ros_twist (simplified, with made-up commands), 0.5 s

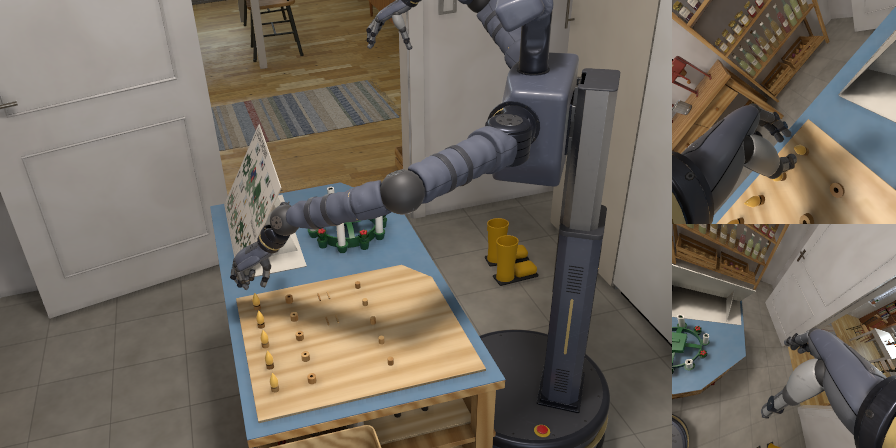R 481 -166 480, 0 0 -100, 100 0 0, 96, tips 15 -12 123, 21 106 124, 4 106 125, -13 107 122, -28 104 102. L 634 526 91, 0 0 -100, -96 -29 0, 27, tips 15 -26 124, 24 -68 125, 6 -68 125, -10 -40 66, -21 -39 59. Base. Camera -154 1746 1161, 35 -77 -54, -93 -36 -8

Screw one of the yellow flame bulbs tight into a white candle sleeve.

right_twist: {linear: {x: 0.000, y: 0.000, z: 0.000}, angular: {x: 0.00, y: 0.00, z: 0.00}}
right_gripper: {position: 0.096}
right_thumb: {thumb_x: 0.000, thumb_y: 0.000, thumb_z: 0.000}
right_index: {index_x: 0.000, index_y: 0.000, index_z: 0.000}
right_middle: {middle_x: 0.000, middle_y: 0.000, middle_z: 0.000}
right_ring: {ring_x: 0.000, ring_y: 0.000, ring_z: 0.000}
right_little: {little_x: 0.000, little_y: 0.000, little_z: 0.000}
left_twist: {linear: {x: 0.008, y: 0.002, z: -0.084}, angular: {x: 0.00, y: 0.00, z: 0.00}}
left_gripper: {position: 0.027}
left_thumb: {thumb_x: 0.000, thumb_y: 0.000, thumb_z: 0.000}
left_index: {index_x: 0.000, index_y: 0.000, index_z: 0.000}
left_middle: {middle_x: 0.000, middle_y: 0.000, middle_z: 0.000}
left_ring: {ring_x: 0.000, ring_y: 0.000, ring_z: 0.000}
left_little: {little_x: 0.000, little_y: 0.000, little_z: 0.000}
cmd_vel: {linear: {x: 0.000, y: 0.000}, angular: {z: 0.000}}
